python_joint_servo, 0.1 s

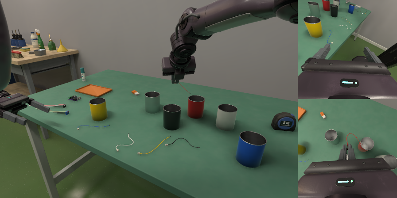R joints 34 79 -48 102 -36 -21 -86, 574 -411 185, 66 0 -75, 2 -100 2, 5. L joints 66 46 -104 74 -27 56 -142, 467 106 103, -18 -91 -38, -98 14 14, 110. Torso joints 831. Camera -130 -308 421, 91 0 -41, -1 -100 -3
right.servo_j([0.587, 1.377, -0.837, 1.785, -0.633, -0.370, -1.496])
right.gripper.move(0.005)
left.servo_j([1.147, 0.809, -1.820, 1.292, -0.478, 0.981, -2.478])
left.gripper.move(0.110)
torso.move(0.831)

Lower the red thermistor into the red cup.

right.servo_j([0.634, 1.297, -0.821, 1.694, -0.695, -0.457, -1.453])
right.gripper.move(0.000)
left.servo_j([1.147, 0.809, -1.820, 1.293, -0.478, 0.982, -2.478])
